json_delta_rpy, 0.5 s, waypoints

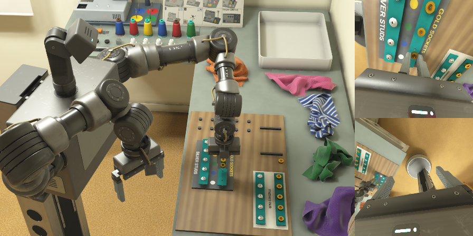R 372 -212 456, 0 0 -100, -50 -86 0, 110. L 459 272 73, 0 0 -100, 95 33 0, 17. Base. Camera 790 -994 1452, -28 70 -66, 94 35 -3

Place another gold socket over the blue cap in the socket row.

{"right": {"position": {"x": -0.3, "y": -0.3, "z": 0.0}}, "left": {"position": {"x": -1.1, "y": 4.1, "z": -21.6}, "grip": 0.13}, "base": {"forward": 0.2, "left": 0.0, "turn_left": 0.0}}
